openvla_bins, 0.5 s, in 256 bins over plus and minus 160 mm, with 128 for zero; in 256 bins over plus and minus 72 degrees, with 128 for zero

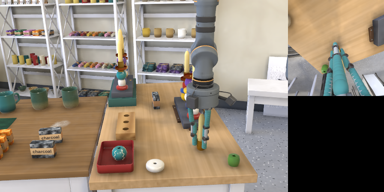R 191 153 982, 4 94 35, -32 -32 89, 26. Base. Camera 519, -3 -94 -35

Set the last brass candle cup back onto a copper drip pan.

119 108 125 128 125 127 43 128 128 128
